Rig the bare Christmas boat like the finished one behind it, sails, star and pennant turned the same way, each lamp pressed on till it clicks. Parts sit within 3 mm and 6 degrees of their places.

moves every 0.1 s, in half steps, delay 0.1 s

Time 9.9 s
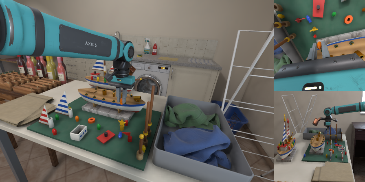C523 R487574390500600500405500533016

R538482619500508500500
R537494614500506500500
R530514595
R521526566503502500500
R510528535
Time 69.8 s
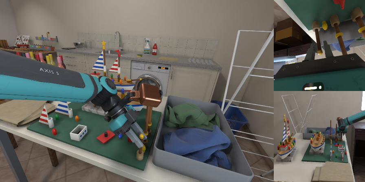C523 R511589339565571474538500593028

R499498498
hold
R499498498
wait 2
R499482498
R499462498
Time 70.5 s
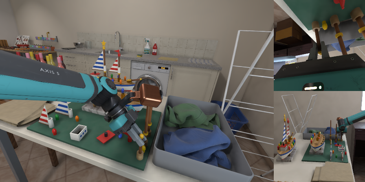C523 R511589338565571474538500593013

R499436498502500503500
R503418500503500508500
R517402503507500517500
R533396508511498525500
R553402515514498532500
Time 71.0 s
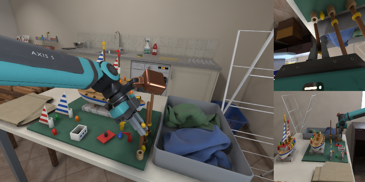C523 R512575339562575475538500593013

R571416525516498538500
R580440535515498541500
R584458543517498540500
R581476550516498538500
R576488556517498540500
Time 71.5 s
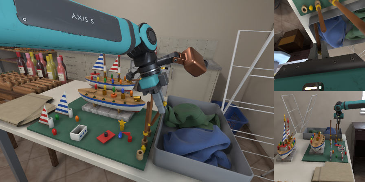C523 R527558345536592486536500593013

R569500564517498540500
R562508568517498540500
R553514575515498541500
R543520582515498541500
R531528589515498541500
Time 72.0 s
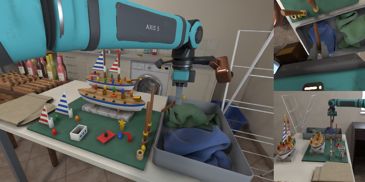C523 R544558360505600498535500594013

R515534595515498541500
R492540600515498541500
R471542603515498541500
R442542600516498538500
R423538591514500537500
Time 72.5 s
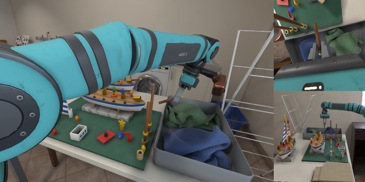C523 R546566383472596509533501594013

R416530569511500529500
R424520546507500520500
R445512523504500509500
R464504512
R484500502
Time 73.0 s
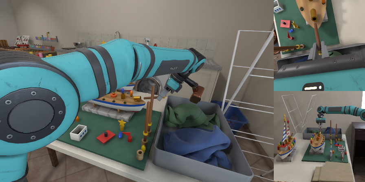C523 R530574398453587516532500595013

hold
R497498500500500500500
hold
hold
hold
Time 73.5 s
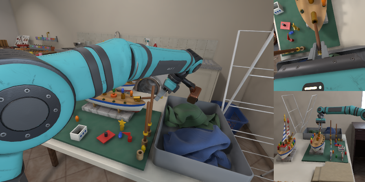C523 R529574399453587516532500595013

R496496498
R496494498
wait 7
R496498501
R492498503
R488500504
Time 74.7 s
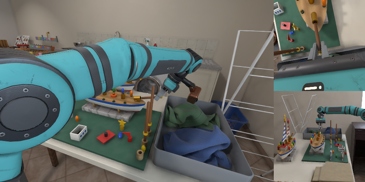C523 R528574399453587516532500595013

R487500502
R487500502
R487500502
R485500503
R485500503
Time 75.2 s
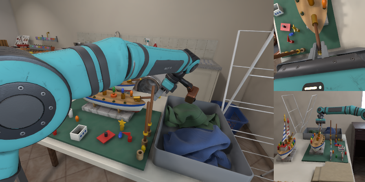C523 R526575400453587516532500595013

R487500502
R487500502
R487500502
R487500502
R487500502
